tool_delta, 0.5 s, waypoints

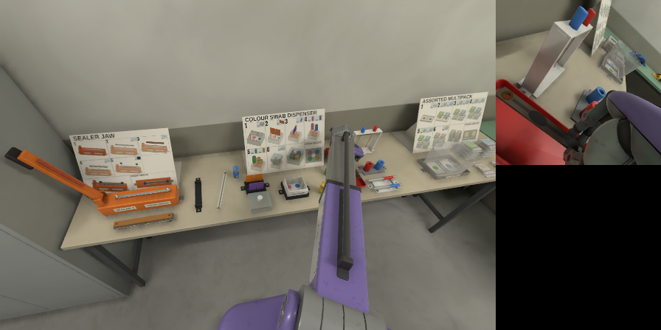R 514 796 773, 0 100 0, 99 0 17, 11, tips 16 34 122, 24 60 122, 7 60 122, -8 29 64, -17 31 56. Base. Head -10 47. Camera 867, 0 73 68, 100 0 0

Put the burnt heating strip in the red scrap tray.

R499500505500500500489t503521491i499493498m499489495r500500499l500500501 B500500500
